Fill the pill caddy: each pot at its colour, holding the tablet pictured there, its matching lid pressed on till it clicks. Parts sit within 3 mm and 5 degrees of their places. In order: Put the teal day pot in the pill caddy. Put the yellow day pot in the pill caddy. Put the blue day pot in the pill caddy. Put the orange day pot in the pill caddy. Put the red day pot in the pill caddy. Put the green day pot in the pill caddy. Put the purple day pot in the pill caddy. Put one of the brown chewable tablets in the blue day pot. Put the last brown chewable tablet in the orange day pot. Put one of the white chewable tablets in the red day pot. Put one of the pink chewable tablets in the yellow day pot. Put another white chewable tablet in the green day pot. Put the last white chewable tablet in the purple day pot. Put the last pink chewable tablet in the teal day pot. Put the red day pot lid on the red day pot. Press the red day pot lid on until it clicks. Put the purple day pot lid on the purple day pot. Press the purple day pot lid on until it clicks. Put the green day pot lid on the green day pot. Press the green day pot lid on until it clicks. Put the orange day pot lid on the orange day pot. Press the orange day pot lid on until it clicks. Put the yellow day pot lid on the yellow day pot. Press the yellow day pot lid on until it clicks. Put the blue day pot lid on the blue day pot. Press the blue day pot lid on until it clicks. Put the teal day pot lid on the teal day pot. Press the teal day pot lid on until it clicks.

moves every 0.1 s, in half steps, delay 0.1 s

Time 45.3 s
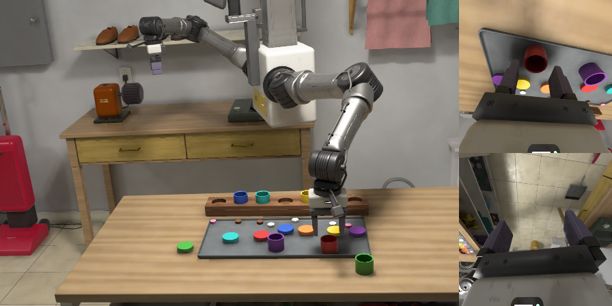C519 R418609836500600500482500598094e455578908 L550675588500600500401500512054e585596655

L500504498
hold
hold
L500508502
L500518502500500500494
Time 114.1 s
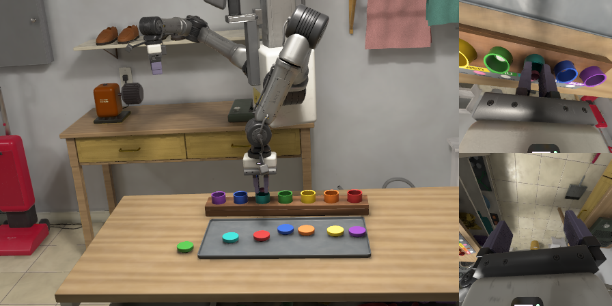C519 R418609836500600500482500598094e455578908 L512671655500600500401500512016e550554664

L500512500498498500510
L500506500500498500506
L500502500500500500500
hold
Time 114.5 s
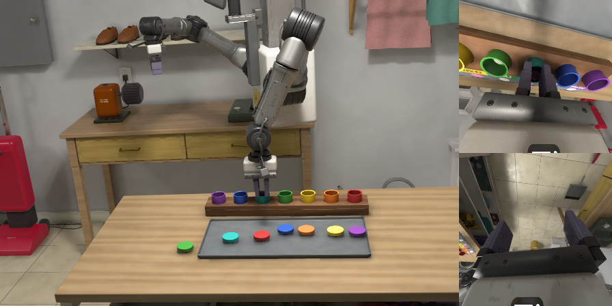C519 R418609837500600500482500598094e455578908 L512674655500600500401500511017e548555663

hold
hold
hold
hold
L500492496
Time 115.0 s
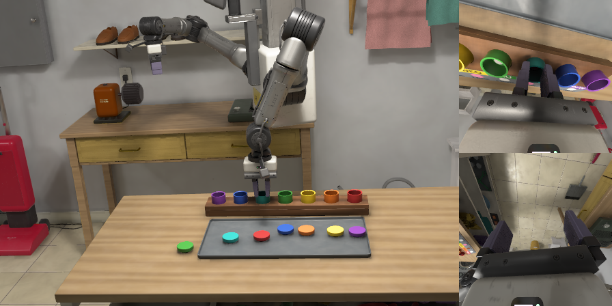C519 R418609836500600500482500598094e455578908 L512674655500600500401500511022e548555663

L499486490
L497488471
L497496453500500500534
L496504433
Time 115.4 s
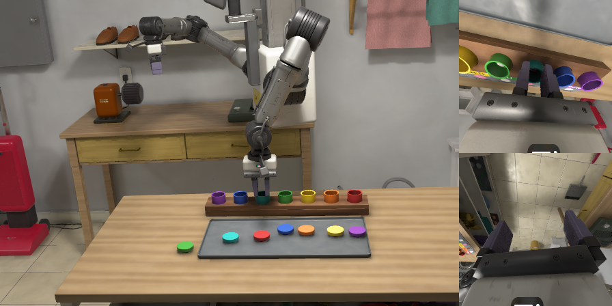C519 R418609837500600500482500598094e455578908 L511672651500600500401500511022e551555663

L494510417
L493516407
L493518405
L495520405
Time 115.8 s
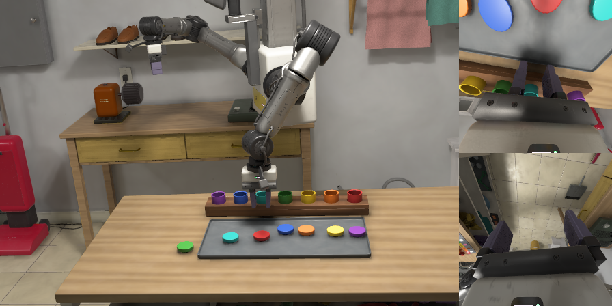C519 R418609836500600500482500598094e455578908 L510674633500600500401500511034e557564658

L494522411
L495524425
L495522441
L498520464
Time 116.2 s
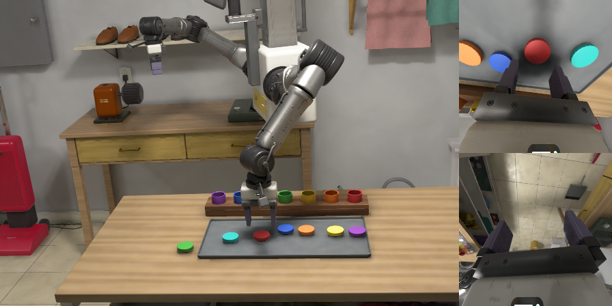C519 R418609836500600500482500598094e455578908 L508679615500600500401500511056e558577651

L500518482
hold
L498502498
hold
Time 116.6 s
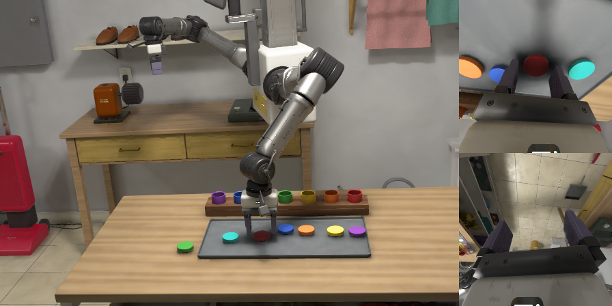C519 R418609837500600500482500598094e455578908 L508682611500600500401500511056e557582649

L500500500
L502502500500500500494
L500510500
L500518500
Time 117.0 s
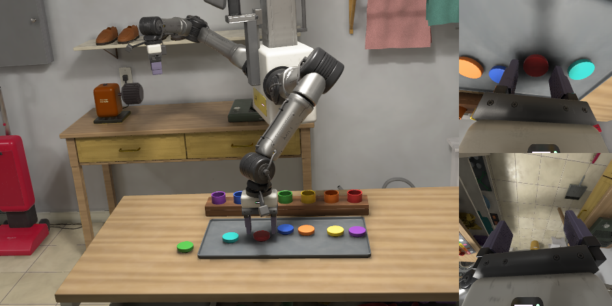C519 R418609836500600500482500598094e455578908 L508682611500600500401500511056e557582649

L500518502
L500514502500500500494
L500508500
hold
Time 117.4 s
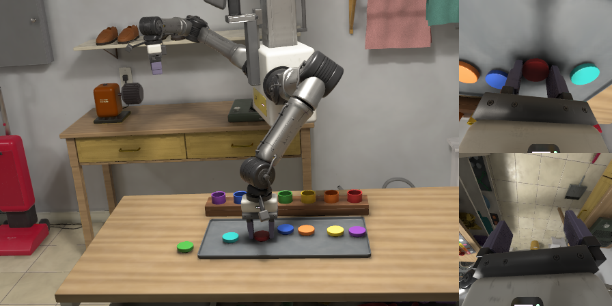C519 R418609837500600500482500598094e455578908 L508686612500600500401500511044e556584648

hold
L500500500500500500494
hold
L500500500500500500494
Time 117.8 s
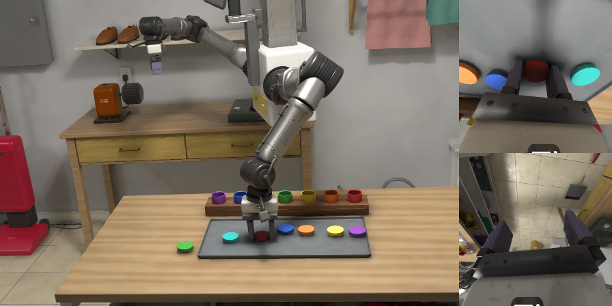C519 R418609836500600500482500598094e455578908 L508686611500600500401500511043e556584648

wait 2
L500490500e496490504
L500478500
L509472505
L523470513
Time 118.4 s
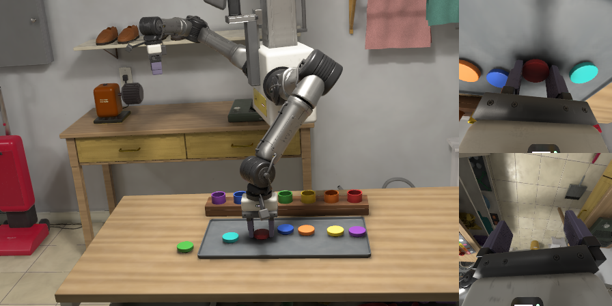C519 R418609837500600500482500598094e455578908 L508684611500600500401500511043e556582649

L546472523
L567474534
L584476542
L593478547
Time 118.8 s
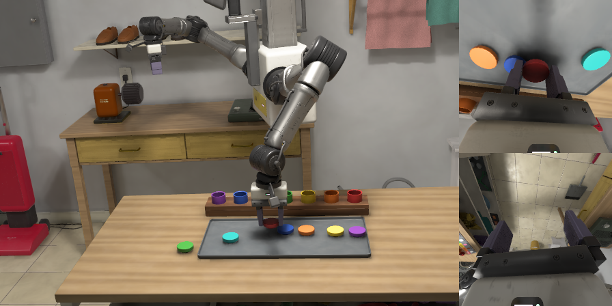C519 R418609836500600500482500598094e455578908 L517678616500600500401500511043e561573654

L595480549
L595482549e543452547
L595482549
L597480549
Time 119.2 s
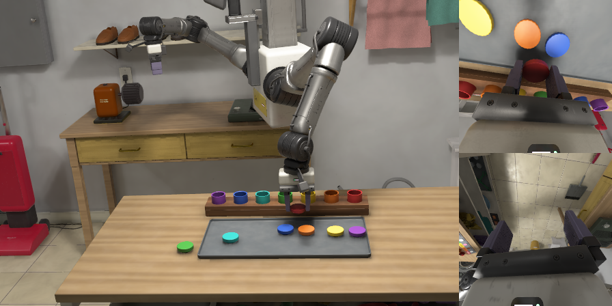C519 R418609836500600500482500598094e455578908 L538673626500600500401500511043e571562664

L597482549
L597482549
L595482547
L593484547
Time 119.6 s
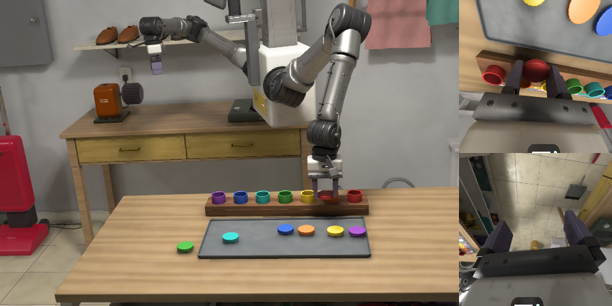C519 R418609836500600500482500598094e455578908 L559669637500600500401500511043e583555676

L582494542e529482546
L566502536e486476516
L542510521e476484497
L521512508
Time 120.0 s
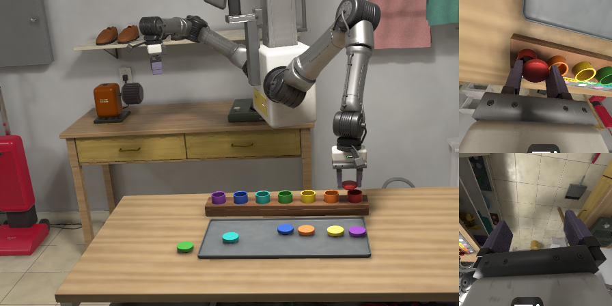C519 R418609837500600500482500598094e455578908 L576668646500600500401500511043e589551686

L508510503
hold
hold
hold
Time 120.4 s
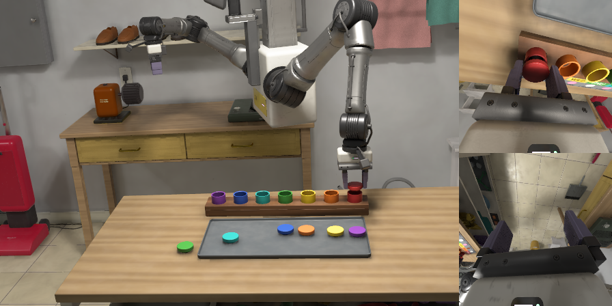C519 R418609837500600500482500598094e455578908 L579669648500600500401500511043e588551685

hold
L500508500
L500516500500502500500
L500518500
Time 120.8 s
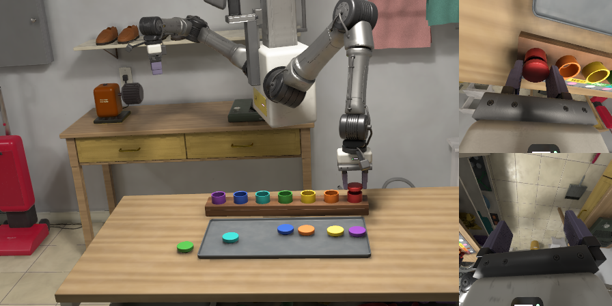C519 R418609836500600500482500598094e455578908 L579671647500600500401500511043e588551684

L500514500500500500510
L500508500500500500507
hold
hold
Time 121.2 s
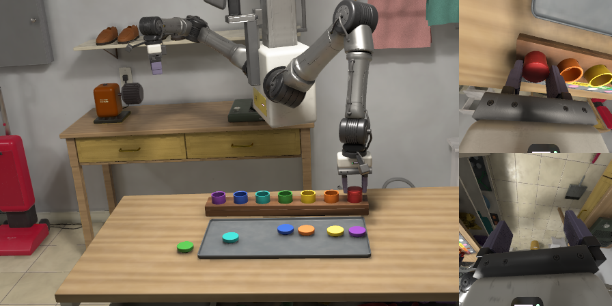C519 R418609836500600500482500598094e455578908 L579673647500600500401500512043e588553682

hold
hold
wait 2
L500490500
L500480500500500498468
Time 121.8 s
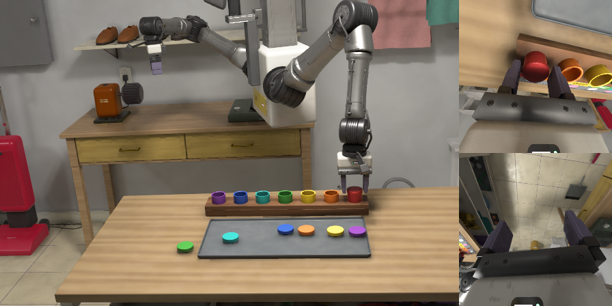C519 R418609836500600500482500598094e455578908 L579673647500600500401500512050e588553682

L500484500
hold
hold
hold
